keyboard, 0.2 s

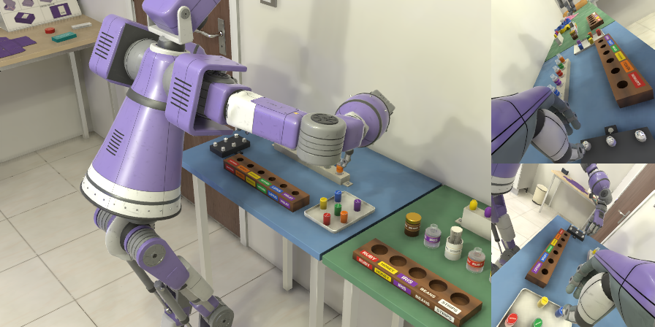R 226 873 1475, 0 100 0, -55 0 83, 16, tips 15 32 123, 23 64 124, 6 64 124, -10 40 65. L -39 977 1885, 0 100 0, -85 0 52, 21, tips 15 -29 124, 24 -65 125, 6 -65 125, -10 -40 66. Base. Camera 1868, -2 51 86, 100 3 0

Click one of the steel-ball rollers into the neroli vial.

R> z9 thumb -1 -5 1 index 0 3 1 middle 0 3 1 L> f1
